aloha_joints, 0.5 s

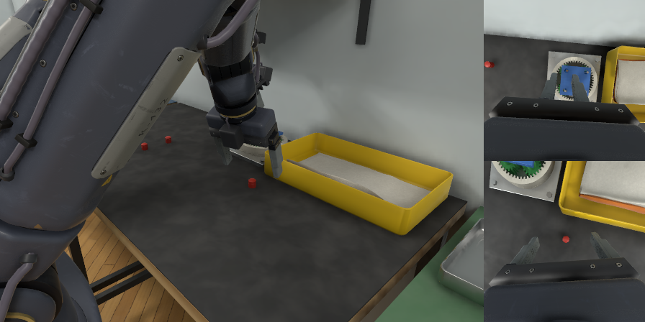R joints 13 28 40 108 -55 48 -138, 491 -106 870, 36 10 -93, 25 -97 -1, 98. L joints -5 52 38 66 -63 66 -135, 646 28 910, 42 -3 -91, -6 -100 1, 27. Torso joints 388. Base. Camera 60 -515 1144, 64 65 -41, 71 -71 -1
[-0.085, 0.912, 0.659, 1.149, -1.102, 1.155, -2.349, 0.25, 0.221, 0.496, 0.700, 1.882, -0.968, 0.839, -2.415, 0.89, 0.388, 0.000, 0.000, 0.000]

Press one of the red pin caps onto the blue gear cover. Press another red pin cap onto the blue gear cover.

[0.119, 0.833, 0.691, 1.204, -1.073, 1.102, -2.503, 0.25, 0.217, 0.495, 0.695, 1.887, -0.980, 0.835, -2.406, 0.27, 0.387, 0.000, 0.000, 0.000]
